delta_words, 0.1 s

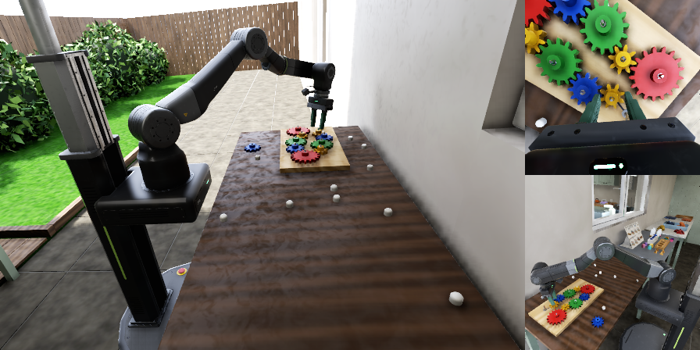R 210 418 1248, -14 99 -10, -57 0 82, 44. Base. Camera 490, -4 46 89, 100 8 0

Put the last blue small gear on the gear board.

R left 42 up 18 near 6 tipaway 1 ccw 1 tipright 1 B500500500
